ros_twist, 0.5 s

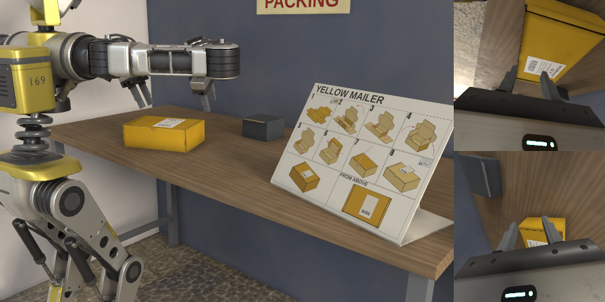R 433 -271 168, 46 10 -88, -86 -19 -47, 50. L 370 -46 157, 10 -41 -90, 98 21 1, 47. Base. Camera -771 -1086 438, 81 51 -29, 53 -85 -1

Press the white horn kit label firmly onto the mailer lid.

right_twist: {linear: {x: 0.000, y: 0.000, z: 0.000}, angular: {x: 0.00, y: 0.00, z: 0.00}}
right_gripper: {position: 0.050}
left_twist: {linear: {x: -0.037, y: 0.085, z: 0.015}, angular: {x: 0.00, y: 0.01, z: 0.01}}
left_gripper: {position: 0.058}
cmd_vel: {linear: {x: 0.000, y: 0.000}, angular: {z: 0.000}}
